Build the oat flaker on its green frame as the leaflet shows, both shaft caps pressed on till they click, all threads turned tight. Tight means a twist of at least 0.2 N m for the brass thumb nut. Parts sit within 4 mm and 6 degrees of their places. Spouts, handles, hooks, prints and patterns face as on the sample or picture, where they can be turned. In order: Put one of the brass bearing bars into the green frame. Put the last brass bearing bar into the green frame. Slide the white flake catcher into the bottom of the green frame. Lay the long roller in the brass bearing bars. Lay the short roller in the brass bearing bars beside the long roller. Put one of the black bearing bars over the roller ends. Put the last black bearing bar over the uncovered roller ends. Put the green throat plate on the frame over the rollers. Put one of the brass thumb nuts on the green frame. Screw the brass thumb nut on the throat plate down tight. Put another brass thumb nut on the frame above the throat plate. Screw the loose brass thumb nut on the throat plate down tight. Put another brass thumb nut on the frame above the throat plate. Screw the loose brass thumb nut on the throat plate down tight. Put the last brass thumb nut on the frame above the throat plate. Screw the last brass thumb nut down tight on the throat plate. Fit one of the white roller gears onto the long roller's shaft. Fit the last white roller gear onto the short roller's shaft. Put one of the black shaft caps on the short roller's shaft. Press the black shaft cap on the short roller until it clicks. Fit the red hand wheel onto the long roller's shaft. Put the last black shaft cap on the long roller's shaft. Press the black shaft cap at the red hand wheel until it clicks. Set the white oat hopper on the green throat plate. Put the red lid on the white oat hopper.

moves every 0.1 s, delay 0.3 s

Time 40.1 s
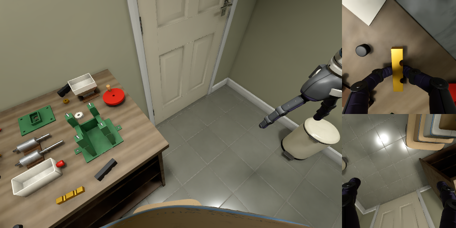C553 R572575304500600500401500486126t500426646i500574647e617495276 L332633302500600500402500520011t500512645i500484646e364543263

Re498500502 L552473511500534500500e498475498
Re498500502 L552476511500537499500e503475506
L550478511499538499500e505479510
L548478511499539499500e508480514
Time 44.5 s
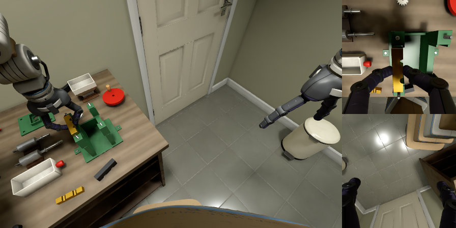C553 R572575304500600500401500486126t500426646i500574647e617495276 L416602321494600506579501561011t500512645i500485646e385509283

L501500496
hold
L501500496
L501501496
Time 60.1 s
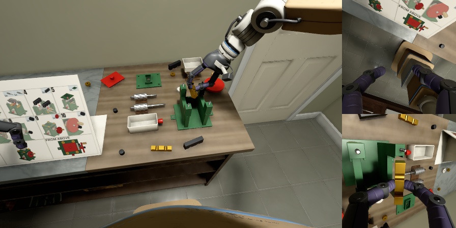C553 R519595355450586496414450491009t500487645i500513646e584517310 L406576287500600500583500556045t500531646i500469646e368494249

R513498501503500481500
R513500500502500482500e466501501
R513501500501500484500e470509502
R510506499501500489500e478509502
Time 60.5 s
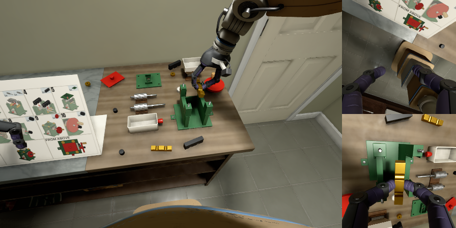C553 R525595356476597498403476489009t500487645i500513646e571509310 L406575287500600500583500556045t500531646i500469646e368494249

R507508499501500494500
R504506498
R503501498
hold
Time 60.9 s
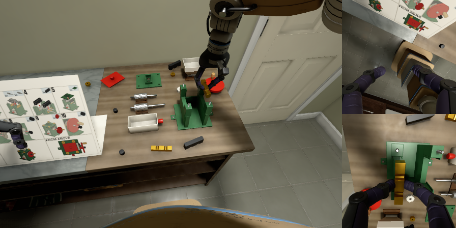C553 R530597356498600500401498489009t500487645i500513646e561510311 L406576287500600500583500556045t500531646i500469646e368494249

hold
R501502498501500501500
R501505498503500502500
R502505498503500502500
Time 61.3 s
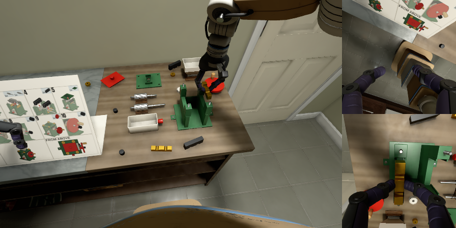C553 R531599356500600500401500489009t500487645i500513646e560511311 L406576287500600500583500556045t500531646i500469646e368494249

R502503498
R501502498500500501500
R501502498
R501501498
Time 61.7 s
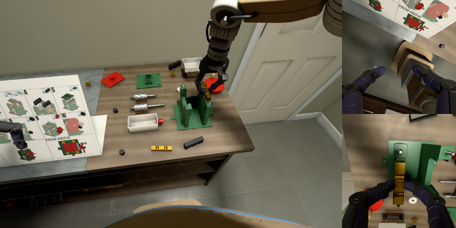C553 R531601356498600503401499489009t500487645i500513646e564511311 L406576287500600500583500556045t500531646i500469646e368494249

hold
R502500498
R502500497
hold
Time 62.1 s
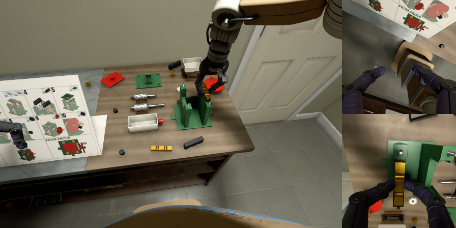C553 R531602356498600503401498489009t500487645i500513646e564512312 L406576287500600500583500556045t500531646i500469646e368494249

R501500498
R501500499
R501500499
hold
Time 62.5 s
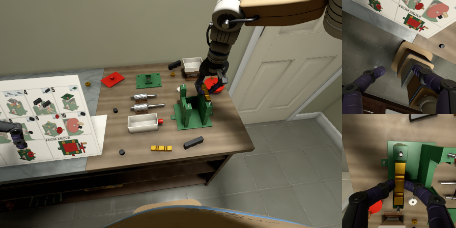C553 R531602356498600503401498489009t500487645i500513646e564513312 L406576287500600500583500556045t500531646i500469646e368494249

R502499499
hold
hold
R501507499
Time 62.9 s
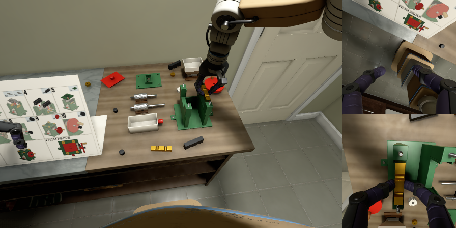C553 R531603356498600503401498489009t500487645i500513646e564513312 L406576287500600500583500556045t500531646i500469646e368494249

R501515499
R501520499
R501519499t500528484i500458470
R501515499
R501509499
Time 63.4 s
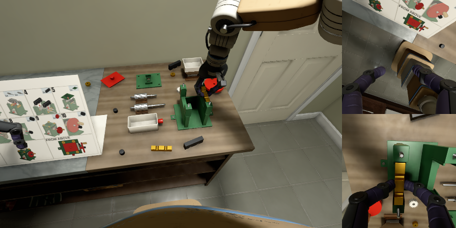C553 R531608356498600503401498489009t500488645i500513646e564517313 L406576287500600500583500556045t500531646i500469646e368494250

R501504499
hold
hold
Rt500515493i500476488
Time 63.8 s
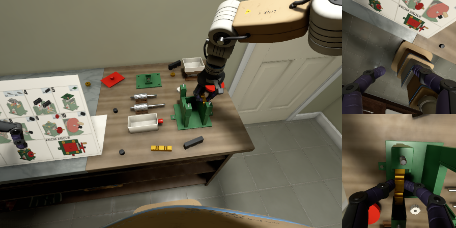C553 R531613356498600503401498489009t500487645i500513646e564520313 L406576287500600500583500556045t500531646i500469646e368494250

Rt500499500i500499500
Rt500498500i500502500
Rt500497500i500503500
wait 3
Rt500499500i500502500
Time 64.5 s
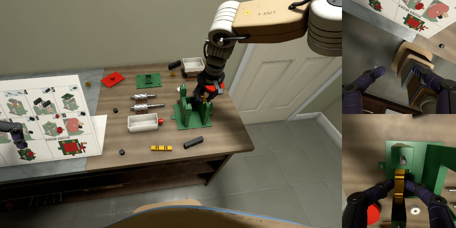C553 R531614356498600503401498489015t500485645i500516646e563520313 L406576287500600500583500556045t500531646i500469646e368494250

Rt500498501
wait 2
R501489498t500497500i500503500
R501478498t500497500
R501468497500498500500
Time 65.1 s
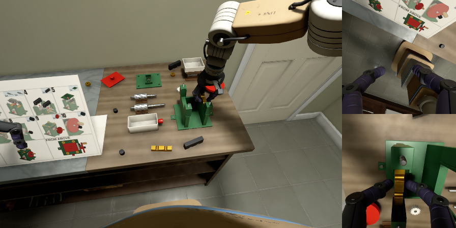C553 R531614356498600503401498489020t500482646i500518646e564520313 L406576287500600500583500556045t500531646i500469646e368494249

R500463495500496501500
R492457488500491501500
R484454479500486502500
R477452472500481502500
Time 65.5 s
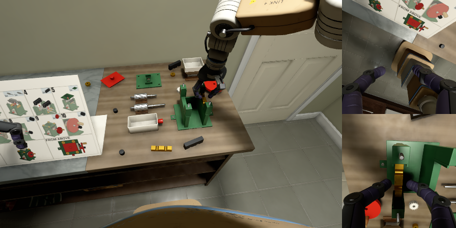C553 R531606356498600503401498488025t500479646i500520646e564515312 L406576287500600500583500556045t500531646i500469646e368494249

R473457467500479503500
R468467462501476503500
R463476458501474503500
R461488455502472504500
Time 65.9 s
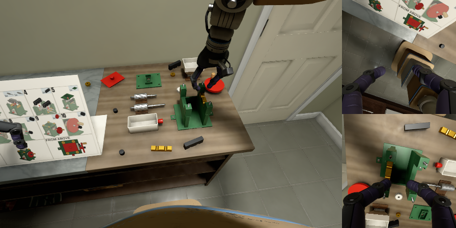C553 R525588349494600504405496469026t500479646i500521646e566503308 L406576287500600500583500556045t500531646i500469646e368494249

R460497454502471504500
R463510456502472504500e484500499
R465521460503472504500
R473537469503472505500
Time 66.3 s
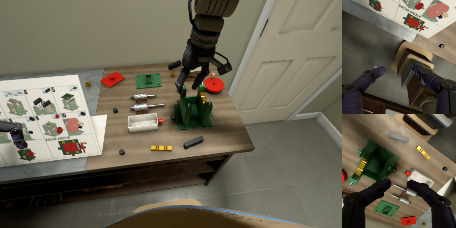C553 R509577333489599503423493437026t500479646i500521646e564495304 L406576287500600500583500556045t500531646i500469646e368494250

R482550478503473505500
R493557489504476505500
R499560495505477504500
R502557499504481504500e495537511
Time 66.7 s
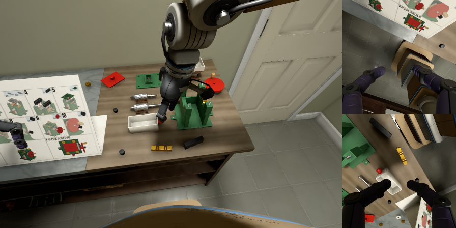C553 R494586317483599502455494411026t500479646i500521646e557498306 L406576287500600500583500556045t500531646i500469646e368494250

R502550500503486503500e495533508
R503538500503491502500
R502526499502494502500
R502513499501497501500
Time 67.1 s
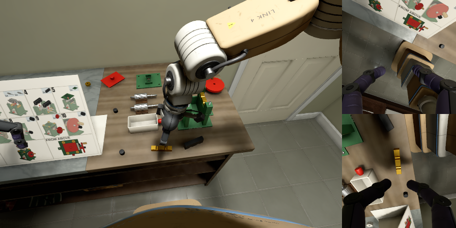C553 R491610314477597500486497401026t500479646i500521646e554513311 L406576287500600500583500556045t500531646i500469646e368494250

R502504500
hold
hold
R499507499
